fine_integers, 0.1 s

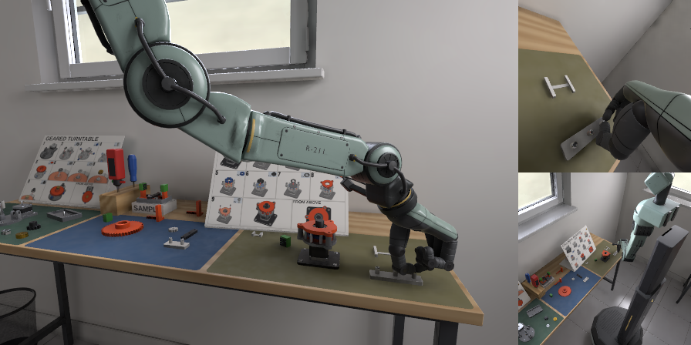R 479 -430 796, 0 0 -100, 63 -78 0, 0, tips 22 44 128, 25 66 130, 8 53 86, -13 48 77. Base. Camera -147 -390 1096, 89 42 -17, 43 -90 -1
47922,-42957,79613,-29610,-10496,21,0,2224,4382,12756,2482,6637,12952,808,5269,8622,-1337,4841,7680,0,0,0

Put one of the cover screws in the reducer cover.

47924,-42966,80799,-29604,-10496,24,0,2224,4605,12713,2468,6411,12907,809,5269,8222,-1338,4840,7462,7,-1,-2
